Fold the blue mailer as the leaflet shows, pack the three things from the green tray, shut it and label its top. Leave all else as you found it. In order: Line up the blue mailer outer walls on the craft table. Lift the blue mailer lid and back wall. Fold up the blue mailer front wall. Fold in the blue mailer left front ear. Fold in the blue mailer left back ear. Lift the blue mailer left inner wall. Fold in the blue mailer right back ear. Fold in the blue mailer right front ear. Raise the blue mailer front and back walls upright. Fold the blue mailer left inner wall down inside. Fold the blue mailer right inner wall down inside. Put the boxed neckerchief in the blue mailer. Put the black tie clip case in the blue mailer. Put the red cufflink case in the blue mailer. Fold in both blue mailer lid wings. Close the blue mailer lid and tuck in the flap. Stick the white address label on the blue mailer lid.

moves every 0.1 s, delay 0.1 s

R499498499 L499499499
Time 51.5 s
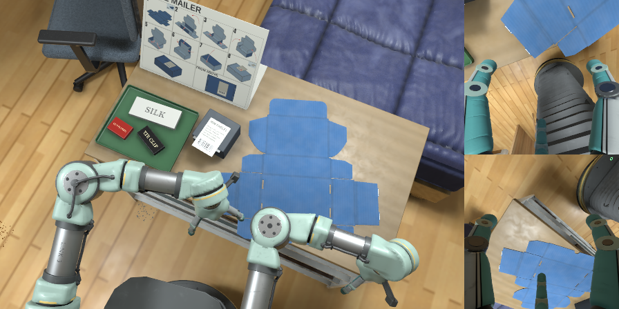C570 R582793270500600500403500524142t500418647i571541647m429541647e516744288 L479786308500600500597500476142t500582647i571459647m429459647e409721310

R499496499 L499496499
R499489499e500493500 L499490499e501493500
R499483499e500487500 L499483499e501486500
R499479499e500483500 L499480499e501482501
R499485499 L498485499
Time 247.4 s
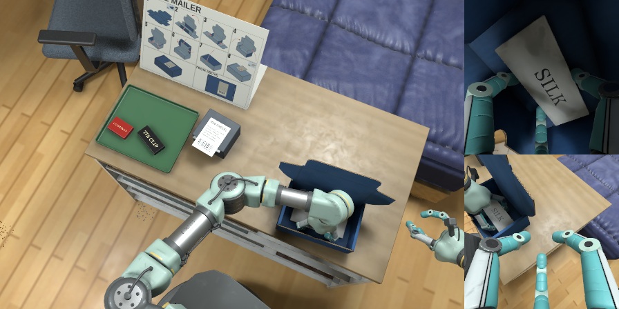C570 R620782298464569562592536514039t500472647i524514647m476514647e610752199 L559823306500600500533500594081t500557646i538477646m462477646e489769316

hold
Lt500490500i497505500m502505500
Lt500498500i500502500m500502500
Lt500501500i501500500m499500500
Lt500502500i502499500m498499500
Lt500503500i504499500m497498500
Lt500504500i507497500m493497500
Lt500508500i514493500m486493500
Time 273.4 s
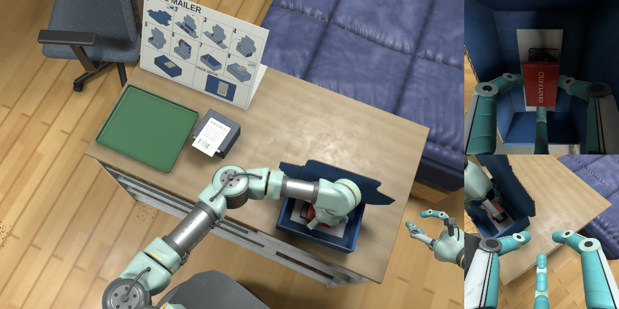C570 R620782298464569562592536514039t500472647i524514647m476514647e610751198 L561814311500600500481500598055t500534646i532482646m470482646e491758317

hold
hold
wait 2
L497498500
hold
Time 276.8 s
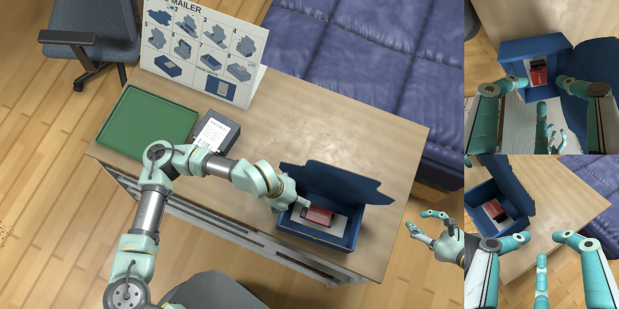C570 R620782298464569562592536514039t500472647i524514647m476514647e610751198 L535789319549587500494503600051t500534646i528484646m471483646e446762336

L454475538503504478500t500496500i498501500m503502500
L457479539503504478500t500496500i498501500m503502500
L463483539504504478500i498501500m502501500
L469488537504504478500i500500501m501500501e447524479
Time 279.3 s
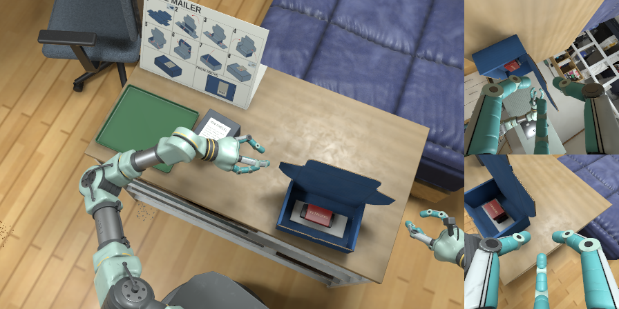C570 R619782298464569562592536514039t500472647i524514647m476514647e611751198 L512778343586551500503495600040t500528646i525486646m476486646e401777324

R501498492500503500500 L507499503 B498492512
R502498491500504500500 L507499504501503500500 B498490513
R502498490500504499500 L509498504500503500500 B498489515
R503499490500504500500 L510498504500504500500 B497488516
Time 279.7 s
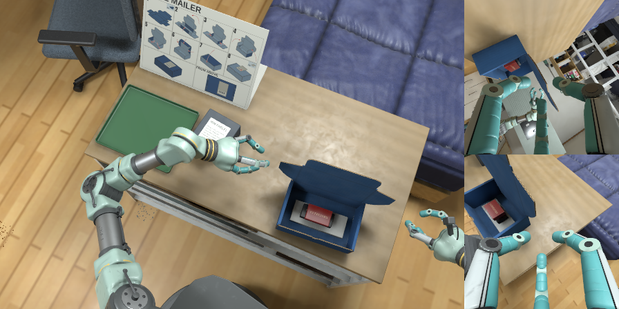C570 R619782298464569562592536514039t500472647i524514647m476514647e614752197 L512778343586551501502495600040t500528646i525486646m476486646e402778320

R504499488500504500500 L511499505500504500500 B497488518
R504499487500505500500 L511499505500505500500 B497487519
R503498487500505500500 L512498506500505500500 B497486520
R504499487500505500500 L512499506500505500500 B496485521
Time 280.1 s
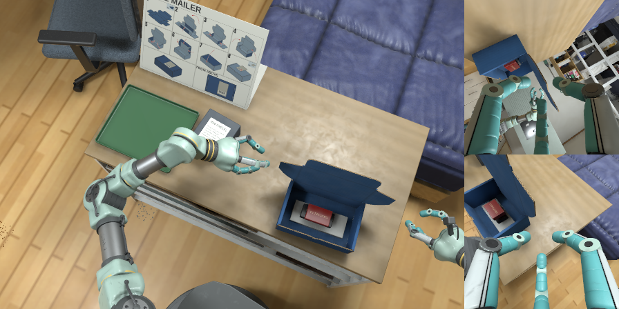C570 R619782298464570562592535514039t500472647i524514647m476514647e620752195 L512778343586551500502495600040t500528646i525486646m476486646e406778313

R504499486500505500500 L514498506501505500500 B496484522
R504499485501505500500 L514499507501506500500 B496484523
R504498485500506500500 L514498507500506500500 B496484524
R504499485500506500500 L514499508500506500500 B496483524
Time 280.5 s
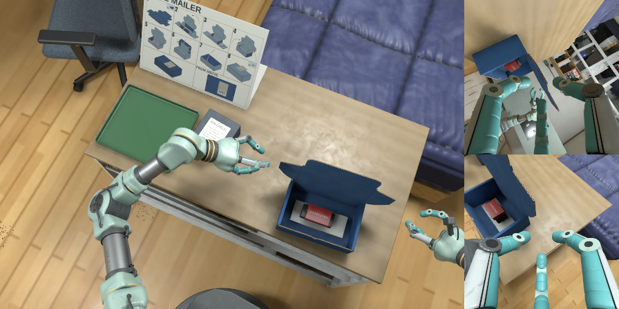C570 R619782298464569562592535515039t500472647i524514647m476514647e625752194 L512778343586551501503494600040t500528646i525486646m476486646e409778307

R503498485500506500500 L514499507500506500500 B497483524
R504499484500506500500 L515499507500506500500 B497483524
R505499485500506500500 L515498507500506500500 B496483524
R504498485500506500500 L514498508500506500500 B496482524
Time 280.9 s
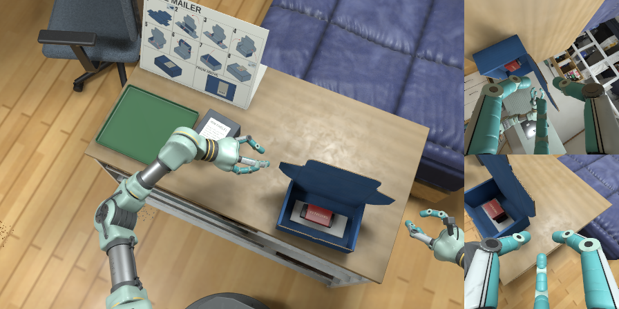C570 R619782299464570562592535514039t500472647i524514647m476514647e633753192 L512778343586551500503495600040t500528646i525486646m476486646e415777299

R504498484500506500500 L514498507501505499500 B496483524
R504499484500506500500 L515498507500505499500 B496483524
R504499486500505500500 L514500507500505500500 B496484523
R503498486500505500500 L513499508500506500500 B496484523
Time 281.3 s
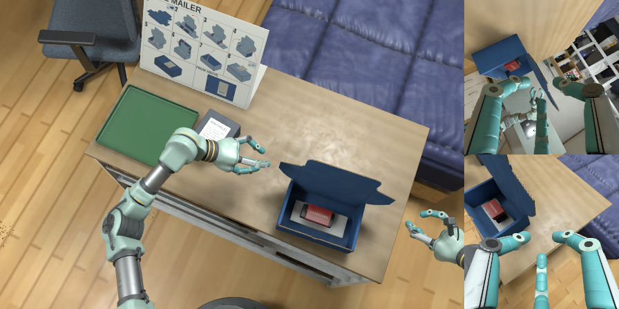C570 R620782298464569562592535514039t500472647i524514647m476514647e638752192 L513778342586551501502495600040t500528646i525486646m476486646e419777294

R503498486500505500500 L513499507500506500500 B497485522
R503499486500505500500 L512499507500505500500 B497485521
R503499487500505500500 L512498506500505500500 B497486519
R503499488500505500500 L511498506501504500500 B497487519
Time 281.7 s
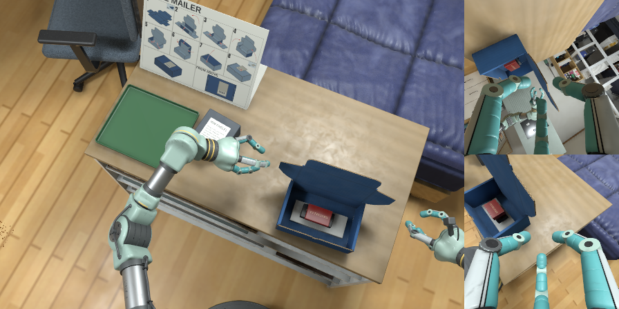C570 R620782298464569562592536514039t500472647i524514647m476514647e646752192 L513778343586551500503495600040t500528646i525486646m476486646e427774288

R502498489500504500500 L510498505501504500500 B497488518
R502498490500504500500 L509499504500504500500 B497489516
R502498491500504500500 L508499504500503500500 B497490514
R502498491 L507498503500503500500 B498491513
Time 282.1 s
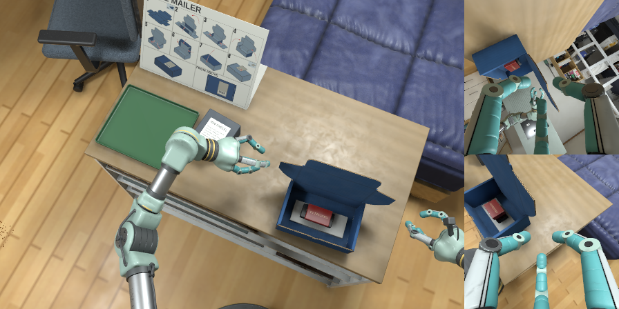C570 R620782298464569562592536514039t500472647i524514647m476514647e649751192 L513778343586551500503495600040t500528646i525486646m476486646e430772285

R501498492500503500500 L506499503500503500500 B498491512
R501498493 L505499503 B499493510
R500499494500502500500 L505499502500502500500 B499494508
R500498495 L502499502 B499496506
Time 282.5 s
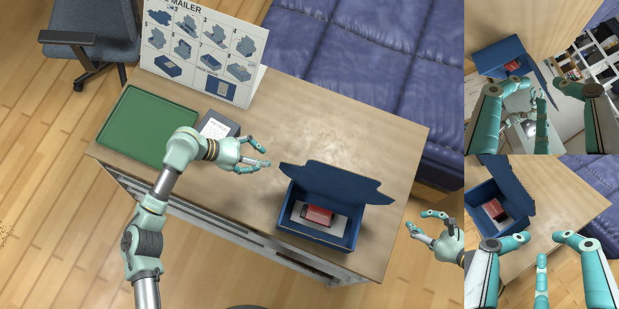C570 R620782298464569562592536514039t500472647i524514647m476514647e653751192 L513777343586551500503495600040t500528646i525486646m476486646e434771282

L501499501500501500500 B499497504
R500498497500501499500
hold
hold
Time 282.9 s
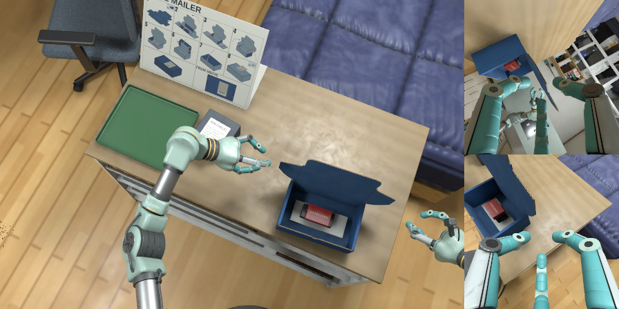C570 R620782298464570562593535514039t500472647i524514647m476514647e654751192 L513778343586551500503495600040t500528646i525486646m476486646e436770282

hold
R497498505503493498500 L502500498
R496498511507486496500 L504502498
R494499517510480495500 L506504498
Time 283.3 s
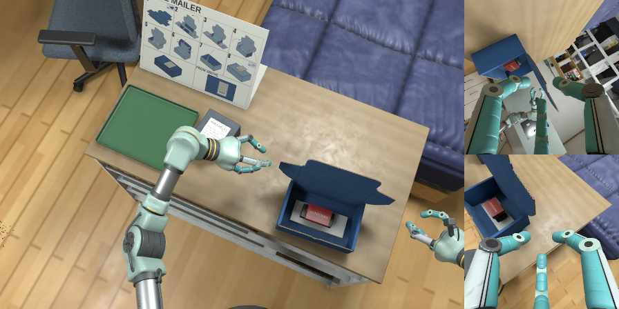C570 R619782299462569562592533520039t500472647i524514647m476514647e653751194 L514778343586551500503495600040t500528646i525486646m476486646e436770282

R494499518511479494500 L506504499
R493499518511479494500 L507504499
R493499518512480494500 L507504498
R493499517513480495500 L507504498
